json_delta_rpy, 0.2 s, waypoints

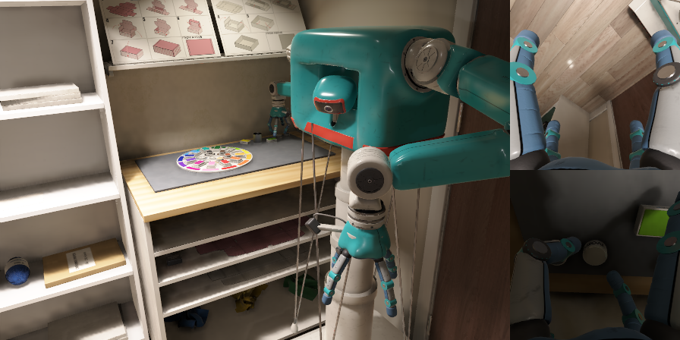R -168 -781 41, 0 0 -100, 74 -67 0, 43, tips 0 -28 123, 90 0 114, 0 28 124, -96 0 108. L 343 424 108, 0 0 -100, 0 -100 0, 126, tips 0 73 123, 73 0 123, 0 -73 123, -73 0 123. Base. Camera 753 869 550, -40 -85 -35, -90 44 -4

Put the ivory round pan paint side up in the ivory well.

{"right": {"position": {"x": 0.3, "y": -0.5, "z": -5.2}, "rotation": {"roll": 0.0, "pitch": 0.0, "yaw": 0.1}, "grip": 0.24, "thumb": {"thumb_x": 0.0, "thumb_y": 6.4, "thumb_z": 0.0}, "index": {"index_x": 6.1, "index_y": 0.0, "index_z": -5.1}, "middle": {"middle_x": 0.0, "middle_y": -6.3, "middle_z": 0.0}, "ring": {"ring_x": 0.1, "ring_y": 0.0, "ring_z": 0.1}}, "left": {"position": {"x": 0.1, "y": 0.0, "z": 0.0}}, "base": {"forward": 0.1, "left": 0.0, "turn_left": 0.0}}
